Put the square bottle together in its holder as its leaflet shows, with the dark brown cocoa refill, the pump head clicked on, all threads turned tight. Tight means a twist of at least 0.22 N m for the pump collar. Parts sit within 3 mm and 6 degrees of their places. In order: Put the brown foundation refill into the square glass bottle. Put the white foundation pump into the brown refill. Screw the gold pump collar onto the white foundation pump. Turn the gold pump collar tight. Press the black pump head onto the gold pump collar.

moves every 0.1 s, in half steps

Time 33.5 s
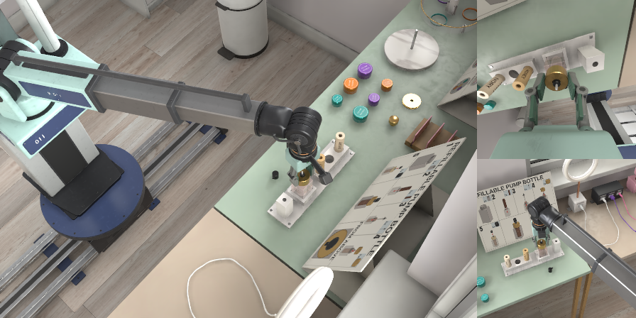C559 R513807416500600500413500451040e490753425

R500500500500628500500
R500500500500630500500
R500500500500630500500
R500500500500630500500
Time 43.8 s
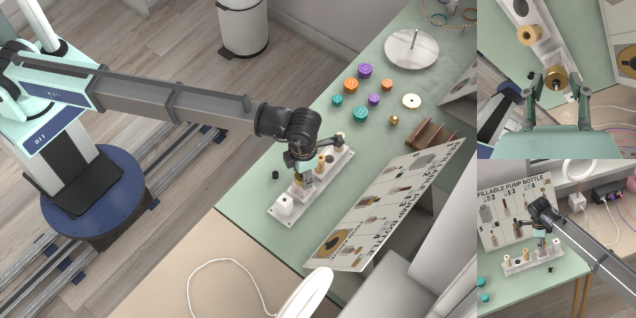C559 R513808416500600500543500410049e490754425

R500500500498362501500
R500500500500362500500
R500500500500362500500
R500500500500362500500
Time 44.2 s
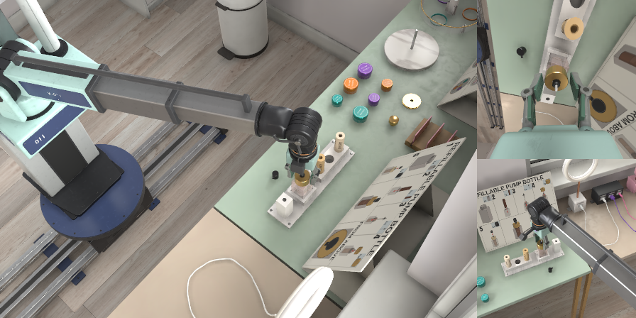C559 R513808416500600500596500471049e490754425

R500500500500362500500
R500500500500362500500
R500500500500362500500
R500500500500370500500
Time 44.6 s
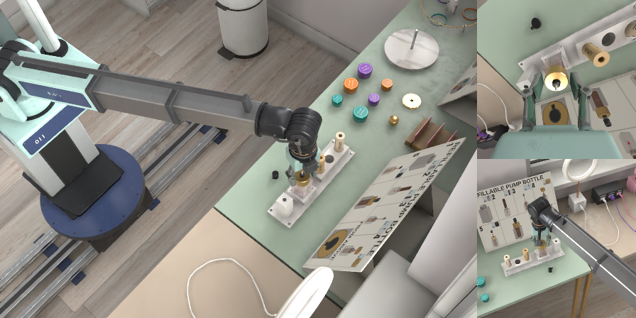C559 R513808416500600500586500551049e490754425

R500500500500408500500
hold
R500500500500486500500
hold
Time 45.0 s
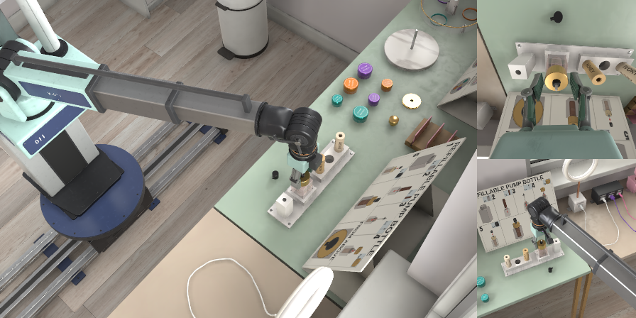C559 R513808416500600500559500581049e490754425

hold
R500500500500504500460
R500500500500514500460
R500500500500548500460
R500500500500586500460
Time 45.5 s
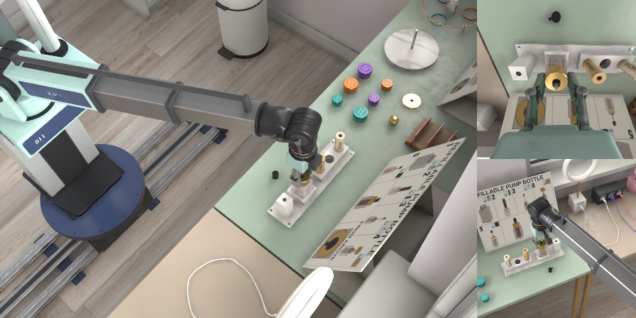C559 R513808416500600500566500575040e490754425

R500500500500614500490
R500500500500624500490
R500500500500624500490
R500500500500624500500
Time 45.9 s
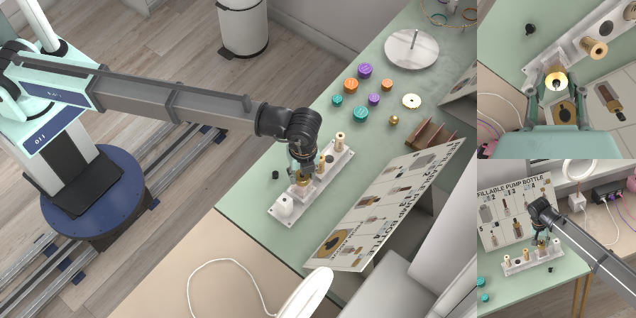C559 R513808416500600500599500515039e490754425

R500500500500626500500
R500500500500626500500
R500500500500626500500
R500500500500624500500
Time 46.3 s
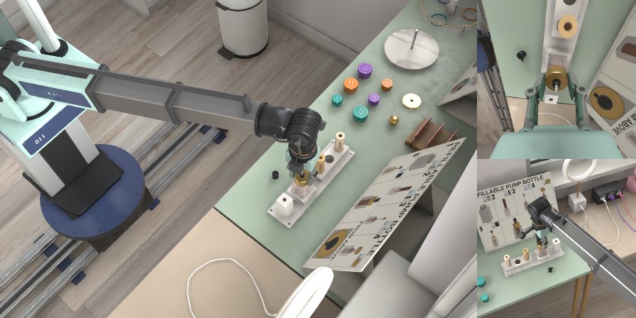C559 R513808416500600500582500443039e490754425

R500500500500624500500
R500500500500626500500
R500500500500626500500
R500500500500626500500
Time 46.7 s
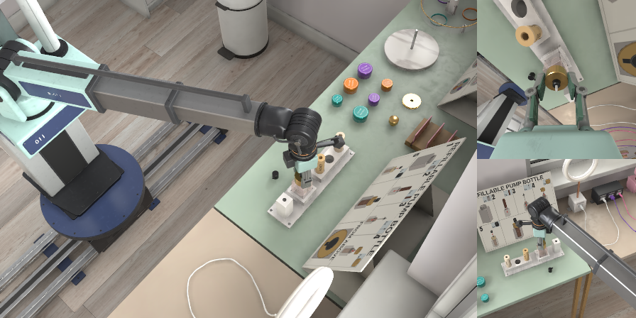C559 R513808416500600500522500402039e490754425

R500500500500624500500
R500500500500624500500
R500500500500626500500
R500500500500622500500
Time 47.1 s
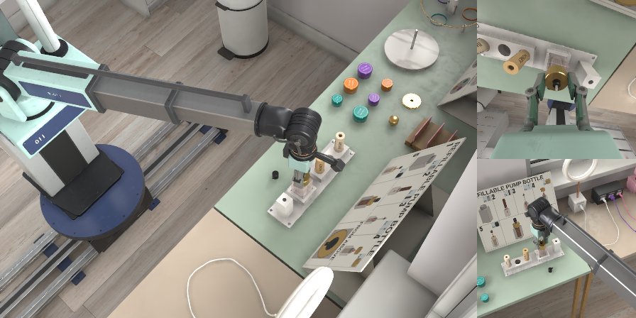C559 R513808416500600500449500414039e490754425

R500500500500606500500
R500500500500584500500
R500500500500560500500
R500500500500544500500
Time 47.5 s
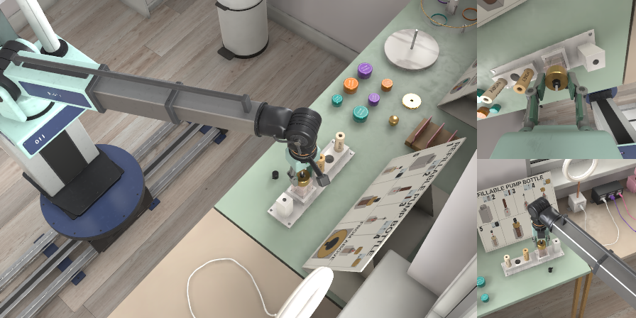C559 R513808416500600500412500453039e490754425

R500500500500534500500
R500500500500532500500
R500500500500532500500
R500500500500532500500
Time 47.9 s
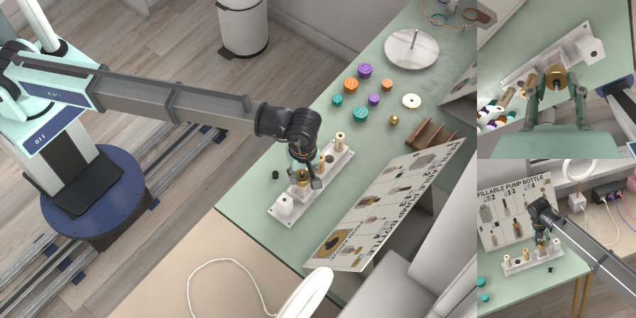C559 R513808416500600500404500472039e490754425

R500500500500532500500
R500500500500532500500
R500500500500526500500
R500500500500520500500
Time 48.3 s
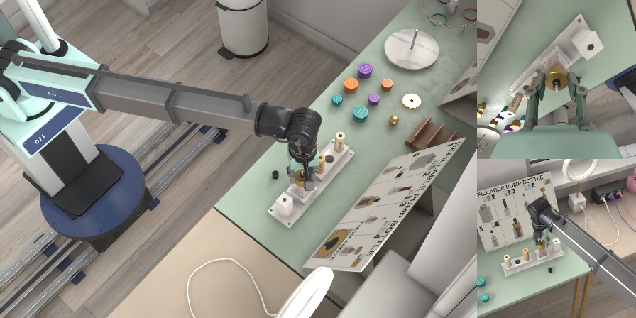C559 R513808416500600500401500489039e490754425

R500500500500498500500
hold
hold
hold
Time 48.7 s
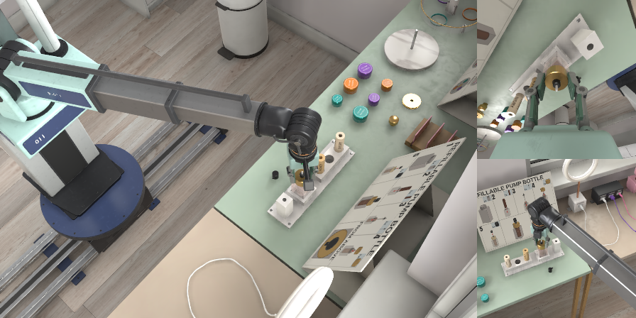C559 R513808416500600500401500488039e490754425

hold
R500500500500498500510
hold
hold
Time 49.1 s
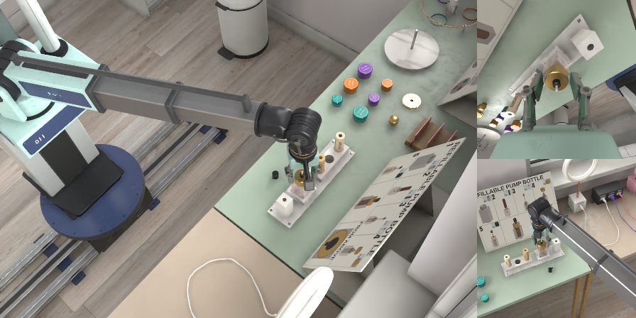C559 R513808416500600500401500487050e490754425

R500500500500500500500
R500496500500498500500
R500480500500482500500
R497460503500462500500
R487444511500438500500
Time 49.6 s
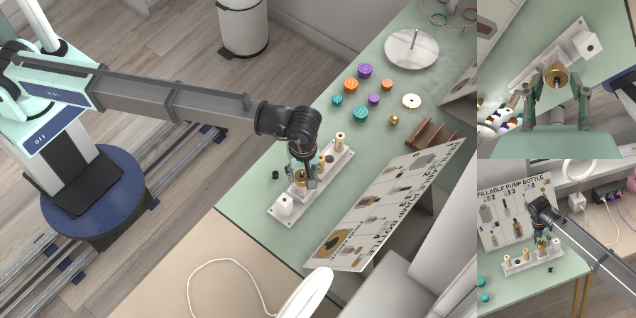C559 R513805416500600500402500478050e490751425

R477440519500420500500
R474454522500408500500
R474472522500406500500
R474490522500404500500
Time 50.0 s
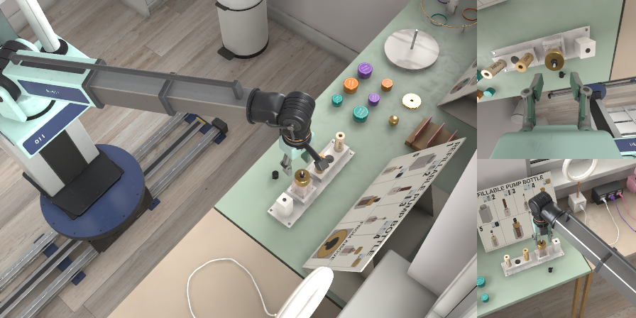C559 R509797420500600500425500433050e486744428

R472498523500404500500
R467502527500404500500
R466508530500404500500
R464512530500404500500
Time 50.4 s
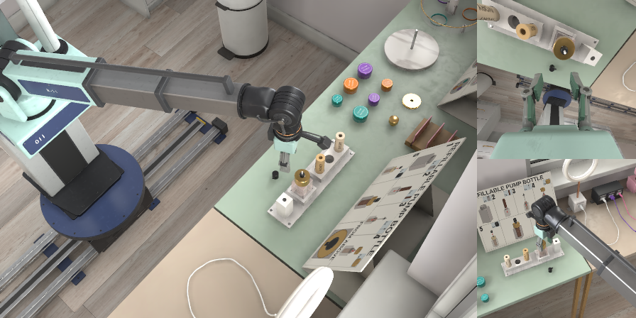C559 R504797424500600500474500404050e480744432

R466518530500404500500
R469526526500402500500
R473536525500402500500
R476554522500402500500
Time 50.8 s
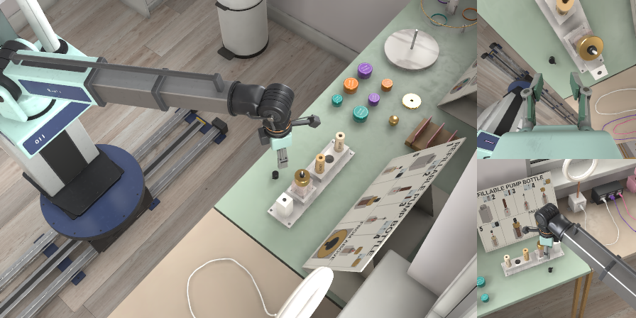C559 R498801429500600500532500405050e475748437

R479572518500404500500
R486586509500410500500
R493586505500418500500
R498572501500434500500
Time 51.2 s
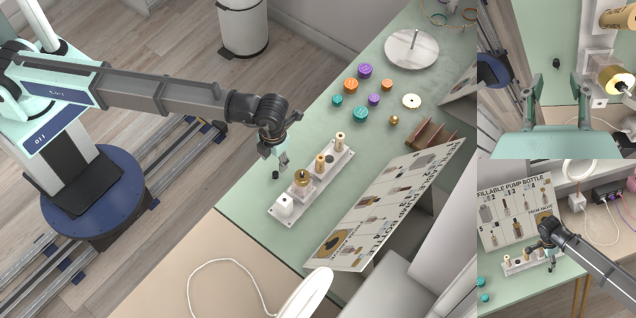C559 R495814431500600500577500436050e472760439

R500552500498452501500
R500528500498474501500
R500512500500488500500
hold
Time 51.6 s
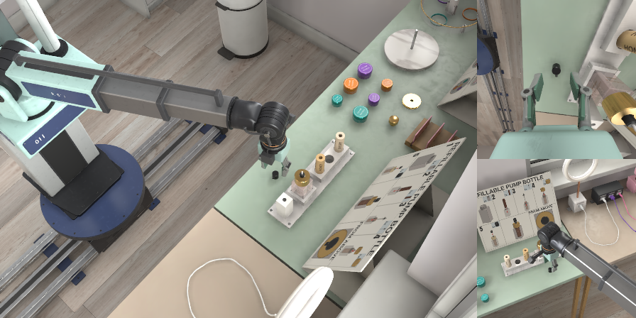C559 R495821431500600500589500454050e472766439

R500500500
hold
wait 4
R500514500500504500487
R500530500500506500500
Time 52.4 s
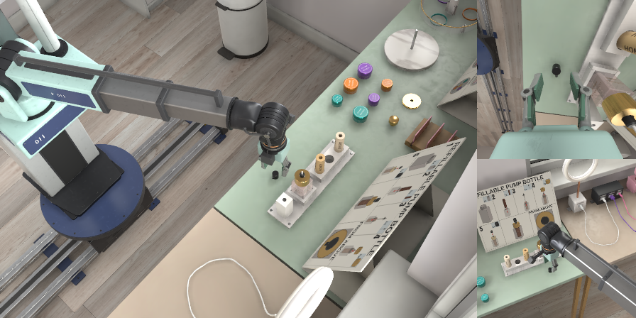C559 R495822431500600500589500454050e472766439

R501542502500506500500
R501542502
R500538500
R500532500
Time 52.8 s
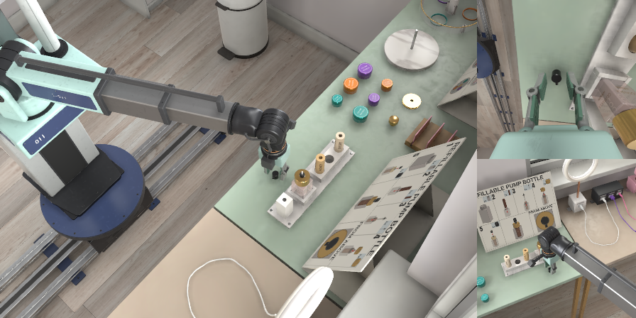C559 R495829431500600500587500451037e472772439

hold
R500508500
hold
hold
R500500500500500500475
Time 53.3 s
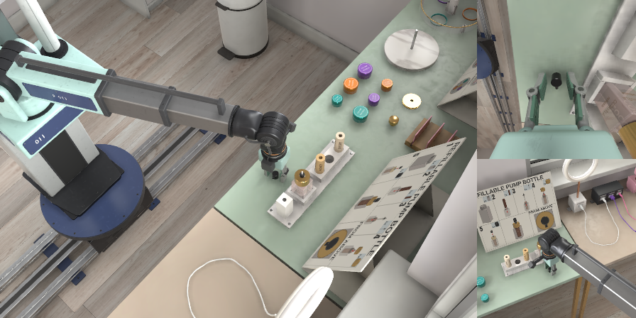C559 R495831431500600500587500451037e472774439

hold
hold
hold
hold
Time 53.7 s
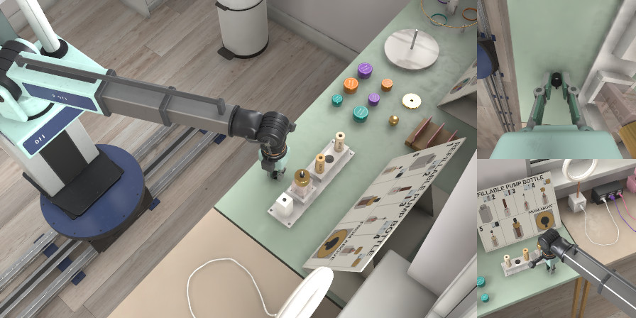C559 R495831431500600500587500451018e472774439

hold
R500490500500508500500
R500470500500520500490
R500440500500538500500
R500412500500556500500
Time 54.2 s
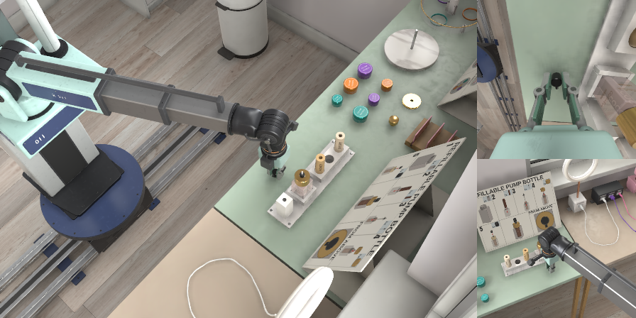C559 R496827431500600500582500443018e472771439

R503394497500570500500
R511386490500580500500
R519398482500584500500
R527420475501588502500
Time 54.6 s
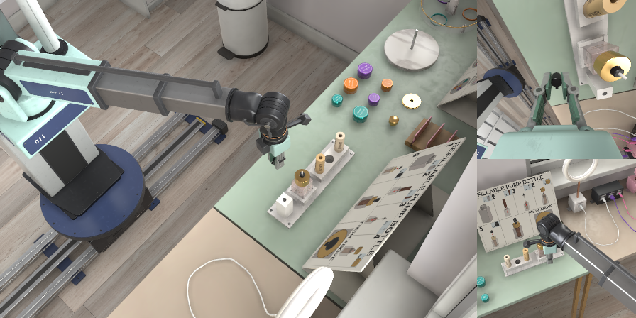C559 R497808430501600500549500413018e473754438

R532442471501590502500
R539458467500592500500
R544464464500592500500
R548470461500592500500
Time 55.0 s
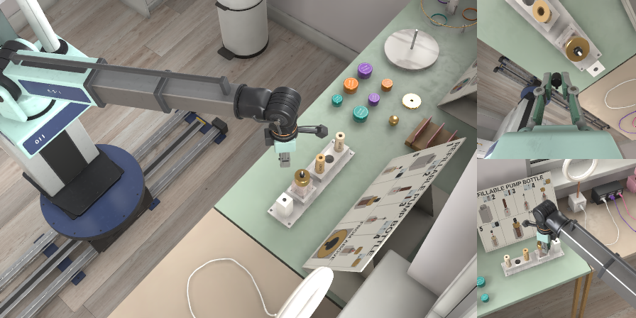C559 R503799425500600500496500400018e480746433

R549472459500590500500
R545474460500588500500
R537484467500576500500
R528500477500560500500
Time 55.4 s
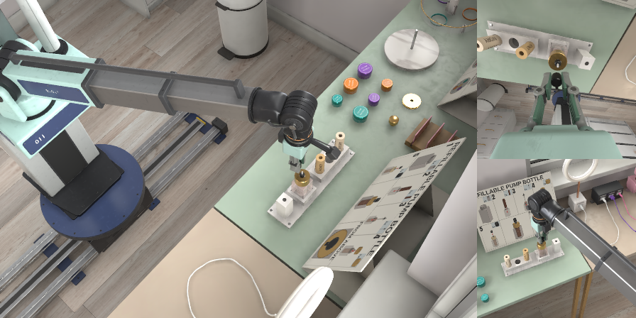C559 R511795418500600500447500415018e488742426

R516510486500538500500
hold
hold
hold
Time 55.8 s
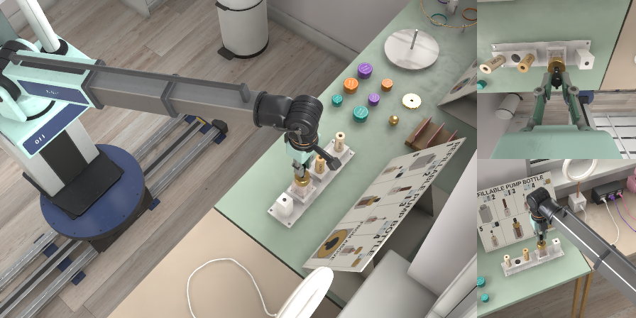C559 R513796416500600500433500425018e490743425

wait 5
R500500500500502500500
hold
hold
hold
R500504500
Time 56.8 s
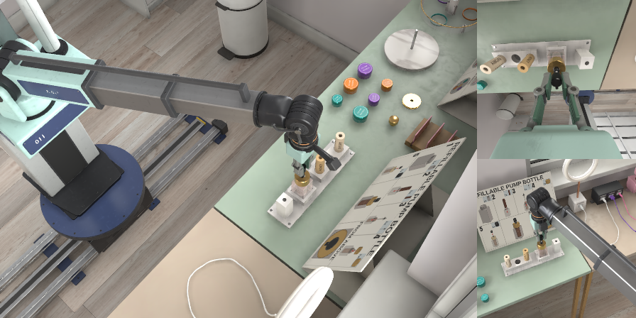C559 R513796416500600500433500426018e490743425

R500510500
R500514500
R500516500
R500514500
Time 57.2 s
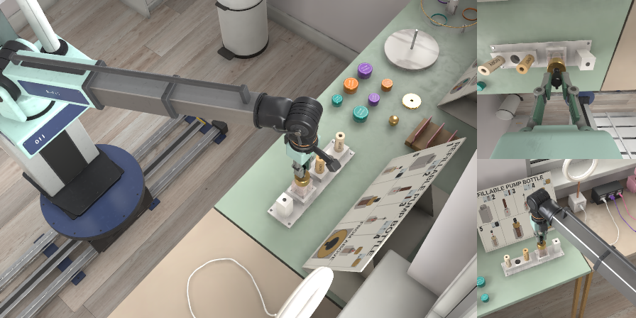C559 R513798416500600500433500426018e490745425

R500514500
R500514500
R500518500
R500520500
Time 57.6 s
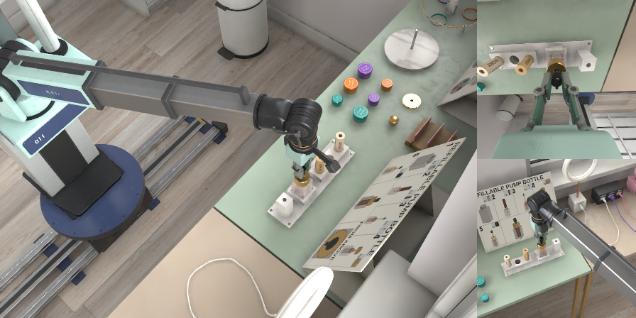C559 R513799416500600500433500426018e490746425

R500522500
hold
hold
R500506500
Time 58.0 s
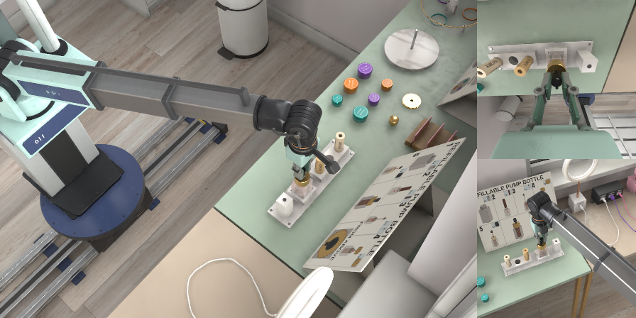C559 R513800416500600500433500426018e490747425

R500500500
R500498500
hold
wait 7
R500498500500500500540
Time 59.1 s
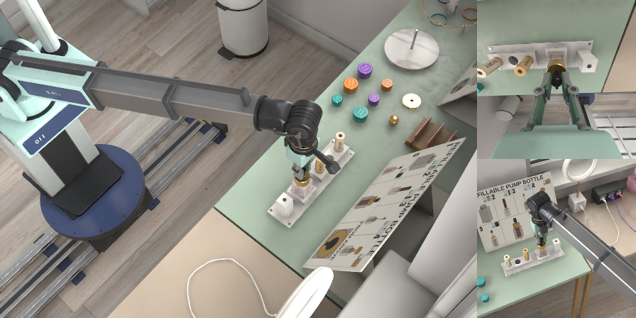C559 R513800416500600500433500426018e490747425

R500498500500500500540
R500498500500500500540
R500500500500500500535
hold
